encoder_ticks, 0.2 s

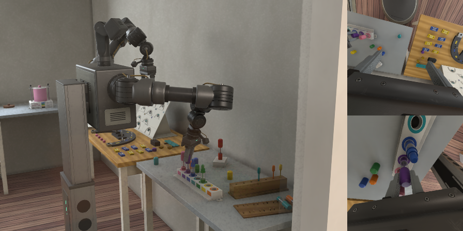R joints 86 34 -107 121 -63 -4 53, 390 -164 111, -12 22 -97, -87 -50 0, 24. L joints 136 28 -93 138 -69 40 -154, 327 160 422, 0 0 -100, 0 100 0, 110. Torso joints 847. Base. Camera -491 -1811 734, 43 88 -21, 90 -44 -2
3025,2439,834,3421,1330,2001,2656,24,3596,2366,985,3617,1263,2506,301,110,847,0,0,2048

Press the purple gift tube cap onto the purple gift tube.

3021,2440,834,3418,1331,2004,2652,0,3597,2364,982,3608,1260,2508,293,110,845,0,0,2048
